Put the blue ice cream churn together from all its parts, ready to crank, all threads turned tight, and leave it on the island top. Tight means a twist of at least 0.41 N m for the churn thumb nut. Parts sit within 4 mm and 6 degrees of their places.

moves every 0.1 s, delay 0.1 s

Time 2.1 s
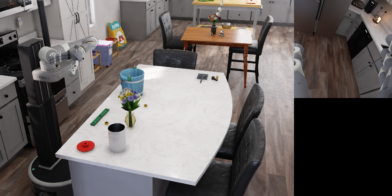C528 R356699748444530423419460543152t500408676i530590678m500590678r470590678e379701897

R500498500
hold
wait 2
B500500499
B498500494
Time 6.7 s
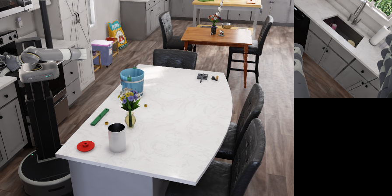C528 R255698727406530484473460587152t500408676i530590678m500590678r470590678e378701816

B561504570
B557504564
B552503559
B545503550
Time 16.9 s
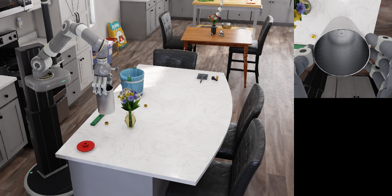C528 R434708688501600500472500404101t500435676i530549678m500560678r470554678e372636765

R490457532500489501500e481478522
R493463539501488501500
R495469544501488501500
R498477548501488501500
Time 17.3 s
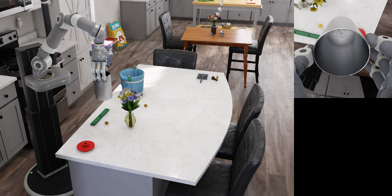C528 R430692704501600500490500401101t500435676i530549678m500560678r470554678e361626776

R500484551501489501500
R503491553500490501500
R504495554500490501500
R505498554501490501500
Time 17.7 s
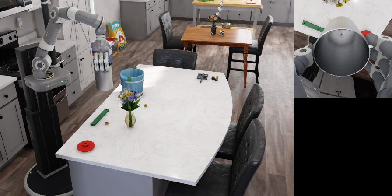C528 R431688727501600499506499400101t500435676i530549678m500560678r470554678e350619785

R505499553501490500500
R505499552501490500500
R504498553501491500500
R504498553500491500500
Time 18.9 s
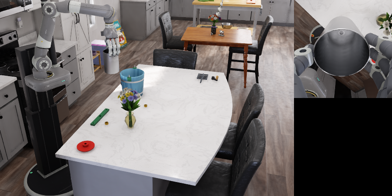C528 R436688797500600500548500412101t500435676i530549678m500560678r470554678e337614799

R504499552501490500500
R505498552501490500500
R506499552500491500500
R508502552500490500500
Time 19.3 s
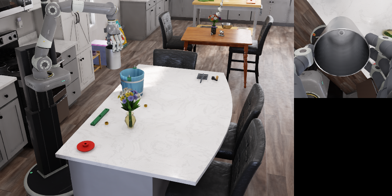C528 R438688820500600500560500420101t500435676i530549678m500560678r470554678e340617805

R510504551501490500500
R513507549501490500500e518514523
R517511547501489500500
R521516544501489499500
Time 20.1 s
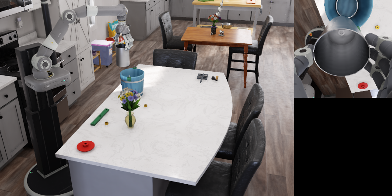C528 R456702859499600500582501443101t500435676i530549678m500560678r470554678e363636825

R532531524501491499500
R524533516501494499500
R515535510501496499500
R507529503
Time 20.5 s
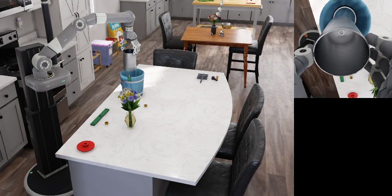C528 R466718867499600500588501452101t500435676i530549678m500560678r470554678e375651830

R501520500
R499510498
hold
hold
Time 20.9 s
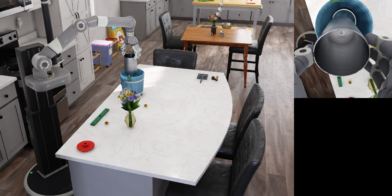C528 R467724868500600501588500452101t500435676i530549678m500560678r470554678e375651830

hold
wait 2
R500498498
hold
R499498499
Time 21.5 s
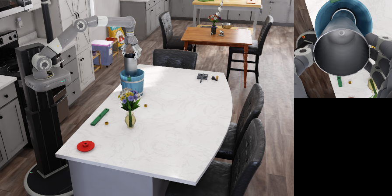C528 R467724867500600501588500452101t500435676i530549678m500560678r470554678e375651830

hold
hold
hold
R503508502499500499500
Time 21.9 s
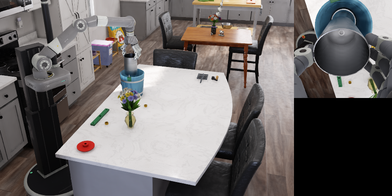C528 R467724867500600501588500452101t500435676i530549678m500560678r470554678e375651830

R506520504498500499500
R505534504498500499500
R502542501
R499545499e502509508
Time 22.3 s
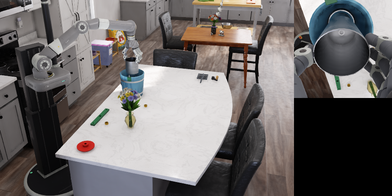C528 R469738869501600498588498452101t500435676i530549678m500560678r470554678e377655832

R498545499
R499542500
R499536500
R499526499
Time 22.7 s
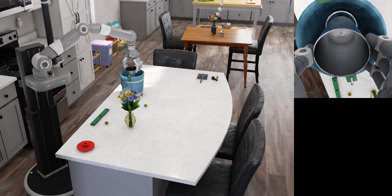C528 R469757869501600498588498452101t500435676i530549678m500560678r470554678e379661835

R499518499
R499514500
R499514500
R500512500
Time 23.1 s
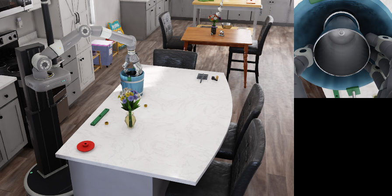C528 R469765869502600498588498452101t500435676i530549678m500560678r470554678e380664836

R500511499
R499506500
hold
R499500500
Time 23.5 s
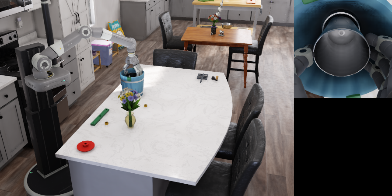C528 R469768869502600498588498452101t500435676i530549678m500560678r470554678e381665836

hold
R500498500
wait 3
R499500499t500528499i500491499m500479499r500484499
Rt500512501i500496500m500491500r500493500
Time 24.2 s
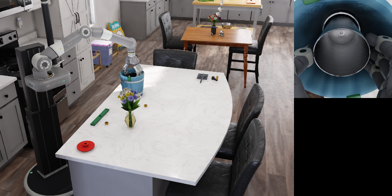C528 R469768869502600499588498452101t500435676i530549678m500560678r470554678e381665836

Rt500499500i500501500m500501500r500501500
Rt500498500i500502500m500502500r500502500
Rt500498500i500503500m500503500r500503500
Rt500497500i500504500m500504500r500504500
Rt500492500i500518500m500509500r500512500
Rt500491500i500521500m500509500r500513500
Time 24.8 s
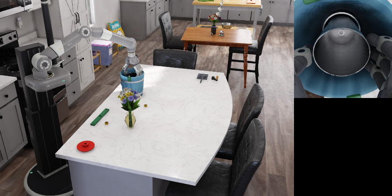C528 R469768869502600498588498452110t500431676i530554678m500564678r470559678e381665836

Rt500496500i500515500m500505500
Rt500501500i500512499m500501500r500506500
Ri500511498r500504500
Ri500511497r500504499
R503498499i500512497
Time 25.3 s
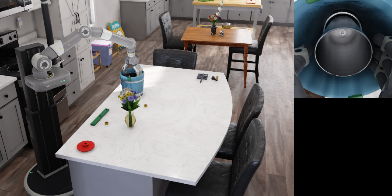C528 R468769869501600499588498452120t500427676i530566679m500571678r470570678e381665836

R504492498i500512497
R504484498i500513497
R504475498
R503468498i500514496
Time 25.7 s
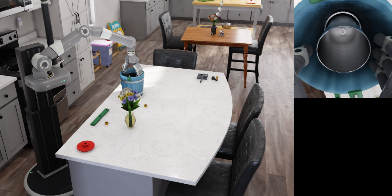C528 R468763869502600499588498452120t500427676i530571678m500571678r470572678e380662836

R502463499r500499500
R501460500
R500466499i500497501
R500475500i500492502
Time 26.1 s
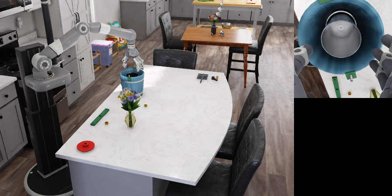C528 R469747868502600499588498452120t500427676i530579676m500571678r470571677e377657834

R500486500i500491502
R500495500
Ri500497501
hold
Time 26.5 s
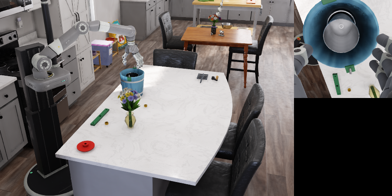C528 R469744868502600499588498452120t500427676i530571678m500571678r470571678e377656833

hold
hold
hold
R500500501
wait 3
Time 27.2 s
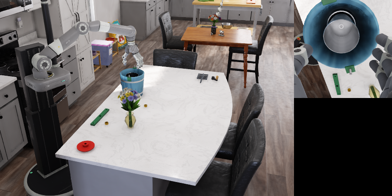C528 R469744869502600498588498452120t500427676i530570678m500571678r470571678e377657833

R499500499
Rt500498501i500506500m500502501r500505500
Rt500492501i500523496m500508501r500522497
Rt500490502i500540488m500514501r500540488
Rt500486500i500538486m500515499r500538485
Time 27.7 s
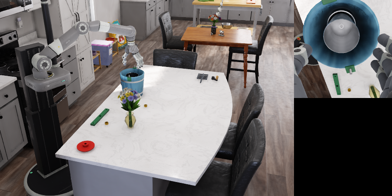C528 R469744869502600499588498452131t500422677i530586676m500577679r470586676e377656833

Rt500491500i500526486m500511499r500526486
Rt500492499i500513491
Rt500495499i500509492r500507495
Ri500506495r500505496
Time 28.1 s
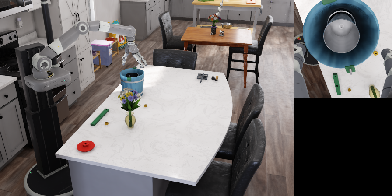C528 R469744869502600498588498452152t500410677i530620661m500591678r470619661e377656833

R500499499t500501499m500497500r500505496
R498495493501502498500t500511499m500488500
R494489484501504494500t500511500m500488500
R489482473502506491500t500511500m500489500
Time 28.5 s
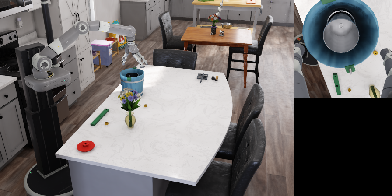C528 R468743867504600499587496450144t500415676i530625657m500582678r470624657e374650832

R486478466503508488500t500508500m500489500
R485475461504509487500t500507500m500489500
R485474458505510486500t500506500m500489500
R485474457505510486500t500506499m500489500
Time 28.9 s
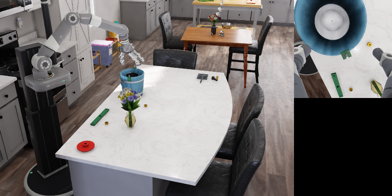C528 R463733852522597503578484440120t500425677i530625657m500568678r470625657e356629822

R484474457505510486500t500507499m500489500
R484475456505510487500t500508499m500488500
R484476456506510488500t500509500m500488500
R485478455506510489500t500509500m500488497
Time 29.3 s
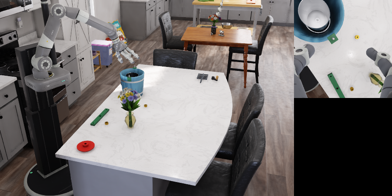C528 R457721832543590507563475427098t500433676i530625657m500555678r470625657e338616807

R485480454505509490500t500509500m500488491
R485483453504509491500t500509500m500487485
R484485453504510493500t500510500m500488486
R484488452503511495500t500510500m500490491
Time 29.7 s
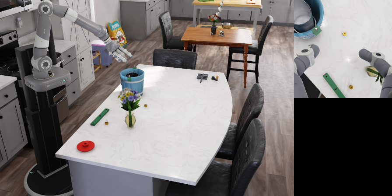C528 R451713812557582507548473416070t500443676i530625657m500537666r470625657e323611793

R485491451502511496500t500511493m500490496
R485494452501510498500t500512488m500494499
R485496452501510499500t500512484m500495499
R485498451500511500500t500512488m500496500
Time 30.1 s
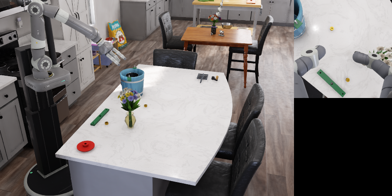C528 R445709790562578501533475409045t500458668i530625657m500527660r470625657e313609783

R485500451500511500500t500509493
R485501451499511500500t500507497e488500489
R485500451499511500500t500505500m500499500
R485500451499511500500t500505501m500499500
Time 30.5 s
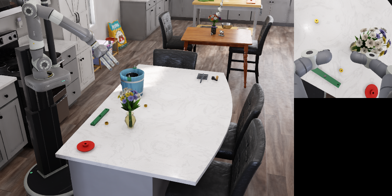C528 R438709768562578491517475405031t500469657i530625657m500523660r470625657e307609778

R485500450499511500500t500503500m500499499
R485500451499511500500t500506498i500496503m500493497r500496503
R485500451499511500500t500503500i500501500m500500501r500501500
R485500451499511500500t500504499i500498502m500494498r500498502
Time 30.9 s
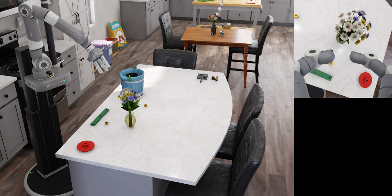C528 R432709746560577480501474403022t500474657i530622659m500520658r470623658e304610778

R485500451499511499500t500500501i500502498m500503501r500502499
R485500451499511499500m500503501
R485500451499511499500e506500499
R486500451499511499500e509500499
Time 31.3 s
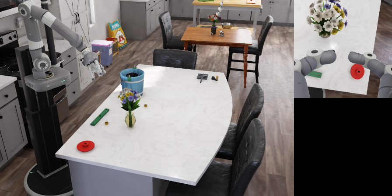C528 R425709724557577470486474405023t500475658i530624657m500521660r470625657e305610777

R486500451499510499500
R486500454499510499500
R488500459499509499500
R489501462499508499500
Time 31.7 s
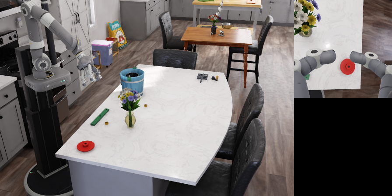C528 R419708703553575461471474408024t500475658i530624657m500522660r470625657e311609779

R491500465498508499500
R491500467498507499500
R491501470499506499500
R492501474499506499500
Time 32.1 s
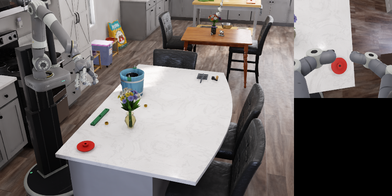C528 R415709688550574455461473412024t500475658i530624657m500522660r470625657e322610782

R494500482499504499500
R498499492
hold
hold
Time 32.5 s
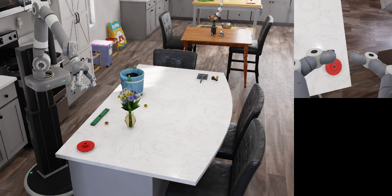C528 R413709682548573452456473414024t500475658i530624657m500522660r470625657e325611782

R500501500
B500500502
B500500506
B500500511
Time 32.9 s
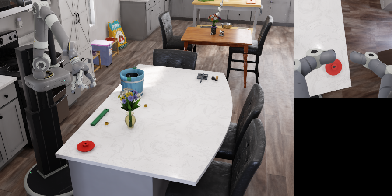C528 R414709682549573452457472414024t500475658i530624657m500522660r470625657e325611782

B500500517
B500500522
B500500527
B500500531
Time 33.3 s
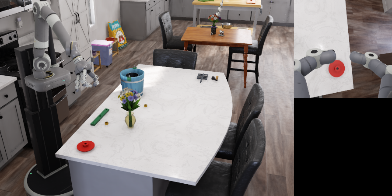C528 R420709689551573455462472412024t500475658i530624657m500522660r470625657e326611784

R501500501 B500500536
B500500540
B500500545
B500500549
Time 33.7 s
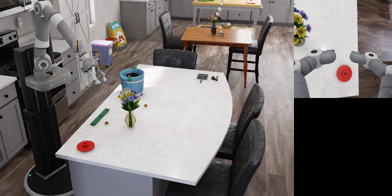C528 R432709704556573461472472408024t500475658i530624657m500522660r470625657e328611788

B500500553
B500500556
B500500560
B500500564
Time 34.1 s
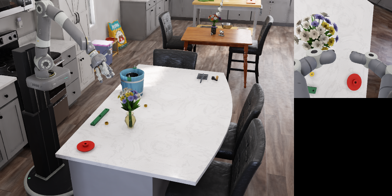C528 R446709727562573471488472405024t500475658i530624657m500522660r470625657e329611793

R500499501 B500500568
B500500571
B500500573
B500500575
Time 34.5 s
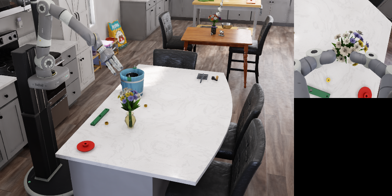C528 R457709761566573484508472404024t500475658i530624657m500522660r470625657e329611800

B500500578
B500500580
B500500582
B500500583
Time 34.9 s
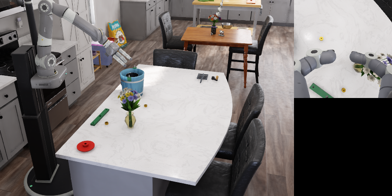C528 R461709800568573501531472409024t500475658i530624657m500522660r470625657e327611808

B500500584
B500500585
B500500586
B500500586
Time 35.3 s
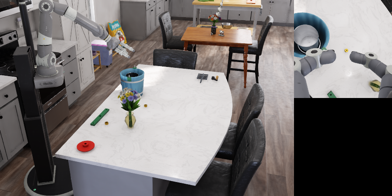C528 R455709842566573518553472420024t500475658i530624657m500522660r470625657e324611815

B500500585
B500500585
B500500584
R499500500 B500500583
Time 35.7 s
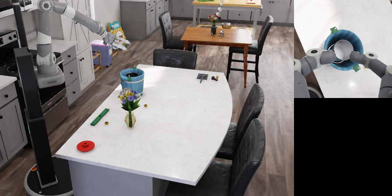C528 R438709882559573535572472436024t500475658i530624657m500522660r470625657e318611821

B500500582
B500500581
B500500579
B500500576
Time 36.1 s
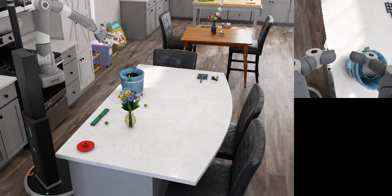C528 R413709914548573548586472456024t500475658i530624657m500522660r470625657e312611826

B500500574
B500500571
B500500568
R501500500 B500500565
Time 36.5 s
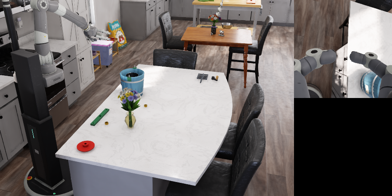C528 R384709937536573558593472477024t500475658i530624657m500522660r470625657e305611828

B500500562
B500500558
B500500554
B500500550
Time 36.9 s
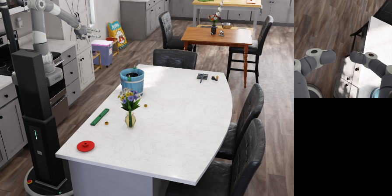C528 R357709951525573563596472494024t500475658i530624657m500522660r470625657e299611829

R501500499 B500500546
B500500541
B500500536
B500500532
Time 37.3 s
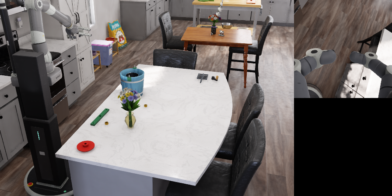C528 R336709957516573566596472507024t500475658i530624657m500522660r470625657e295611829

B500500528
B500500523
B500500517
R502499499 B500500512
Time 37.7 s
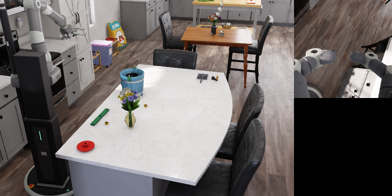C528 R323709960511573567595472515024t500475658i530624657m500522660r470625657e293611829

B500500508
R501500500
B502500500
B505500498
